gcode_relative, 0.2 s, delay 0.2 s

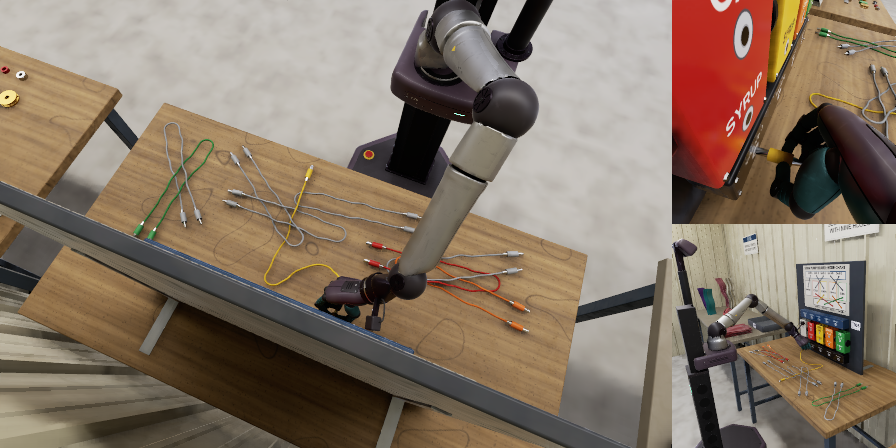R 718 -16 61, 45 -1 -89, -4 -100 0, 2, tips 17 34 106, 19 57 108, 6 45 63, -10 44 56, -22 42 51. Base. Camera 837 43 998, -34 -14 -93, -39 92 0

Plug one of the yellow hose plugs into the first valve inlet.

G91 G1 X-3.8 Y-0.4 Z0.6 A0.0 B0.0 C0.0 S0.0
M100 (thumb) 0.1 -3.3 2.1
M100 (index) -0.5 2.7 2.7
